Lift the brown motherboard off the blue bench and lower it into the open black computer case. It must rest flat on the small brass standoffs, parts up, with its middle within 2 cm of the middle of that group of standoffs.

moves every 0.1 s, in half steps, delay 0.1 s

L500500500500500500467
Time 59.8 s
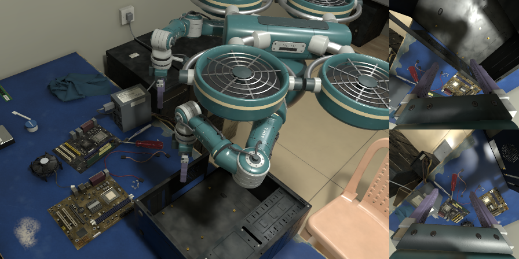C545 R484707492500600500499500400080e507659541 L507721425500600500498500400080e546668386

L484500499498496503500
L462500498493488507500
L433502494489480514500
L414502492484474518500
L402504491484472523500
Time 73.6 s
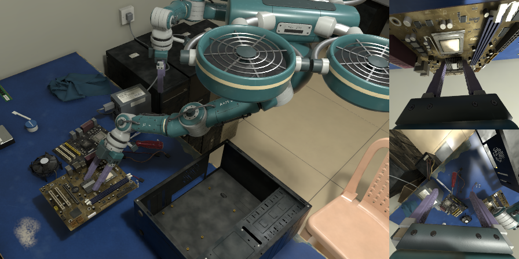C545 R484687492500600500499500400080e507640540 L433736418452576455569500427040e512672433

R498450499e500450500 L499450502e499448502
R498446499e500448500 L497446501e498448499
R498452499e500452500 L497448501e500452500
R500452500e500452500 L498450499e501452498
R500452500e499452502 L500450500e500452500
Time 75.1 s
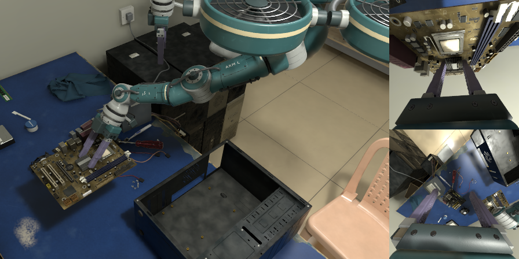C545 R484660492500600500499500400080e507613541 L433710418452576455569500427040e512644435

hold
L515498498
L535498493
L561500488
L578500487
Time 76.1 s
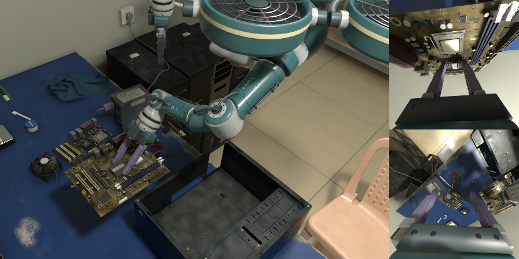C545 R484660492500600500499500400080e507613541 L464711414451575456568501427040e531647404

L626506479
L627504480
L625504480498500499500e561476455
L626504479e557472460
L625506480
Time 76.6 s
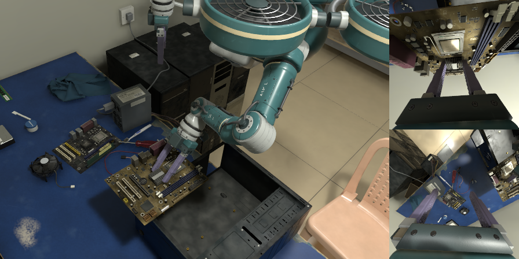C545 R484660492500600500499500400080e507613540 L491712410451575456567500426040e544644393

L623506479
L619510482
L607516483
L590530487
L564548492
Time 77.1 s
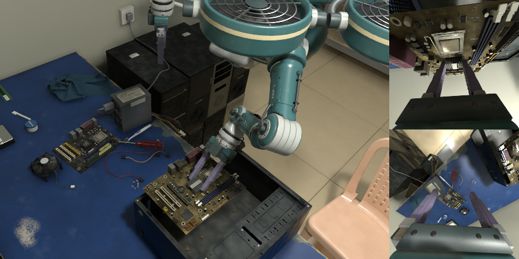C545 R484660492500600500499500400080e507613540 L518715405451575456567500426040e557639387

L540568499
L520586505
L510604511e490566539
L501612514e487570548
L494610522e486572557
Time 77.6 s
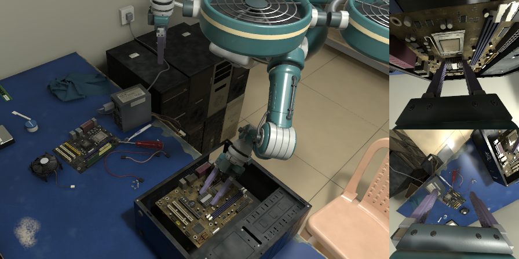C545 R484660492500600500499500400080e507613540 L526735406451575455568500426040e558649392

L491600525e491566560
L491584525e493556557
L492568521e495544551
L492554516e496534545
L495544511
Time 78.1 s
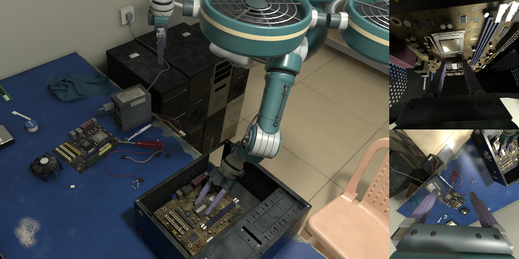C545 R484660492500600500499500400080e507613540 L524757411451575455568500426040e556664406

L496534507
L498526503
L499520502
L502514501
L502510501
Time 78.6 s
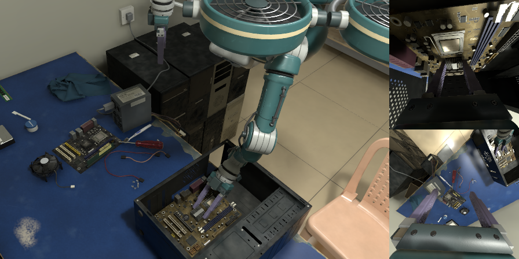C545 R484660492500600500499500400080e507613540 L523765412452575455568500426040e556670415

L500508500
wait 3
L500498500
hold
hold
L500498500
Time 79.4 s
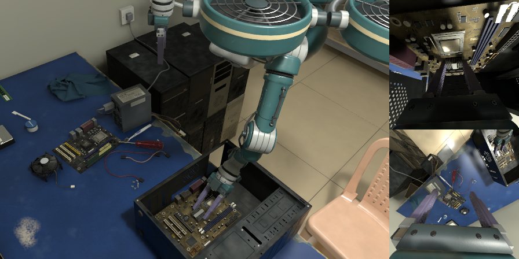C545 R484660492500600500499500400080e507613540 L523765413451575456568500426040e556670415

L500500500500500500510
L500500500500500500508
hold
hold
hold
hold
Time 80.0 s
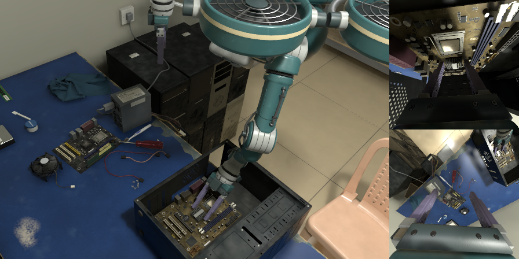C545 R484660492500600500499500400080e507613540 L523765413451575455568500426048e556670415

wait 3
L498486499
L499468497
L499442494
L501424494
L501404487
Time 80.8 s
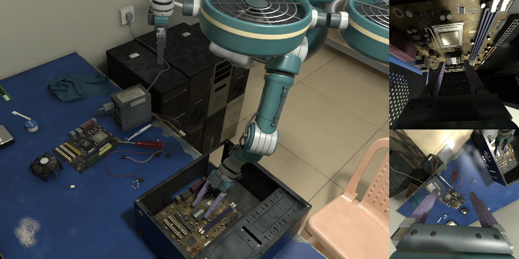C545 R484660492500600500499500400080e507613540 L523760412451575456568500426048e556667410

L502390482500500500500e500432427
L504388479e500428432
L504396479
L504412482
L501424484
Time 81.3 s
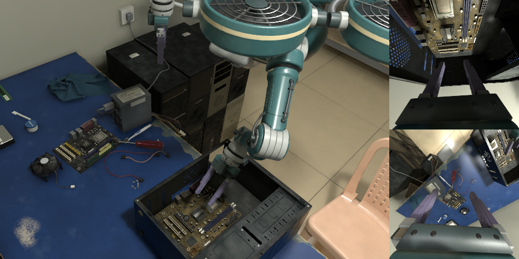C545 R484660492500600500499500400080e507613541 L524734408452576456568500426048e557649393

L503442488
L502456489
L501476494
L499490497
hold
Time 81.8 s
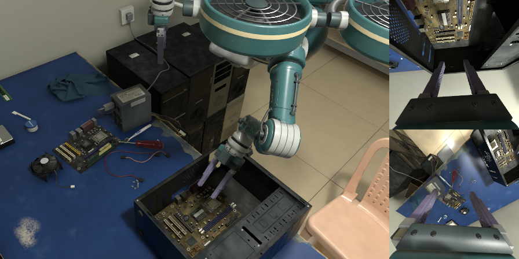C545 R484660492500600500499500400080e507613540 L524723406452576456568500426048e558643389

hold
hold
hold
hold
hold
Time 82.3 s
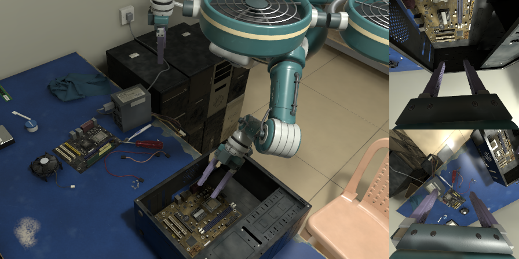C545 R484660492500600500499500400080e507613540 L524722406452575456568500426048e558643389

hold
hold
hold
hold
hold
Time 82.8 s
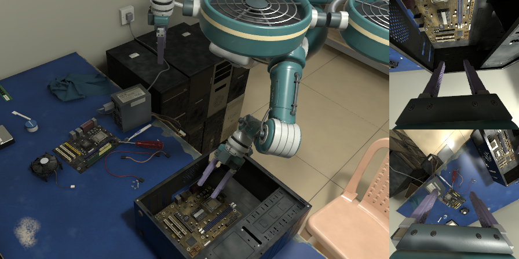C545 R484660492500600500499500400080e507613540 L524722406452575456568500426048e558643389

done
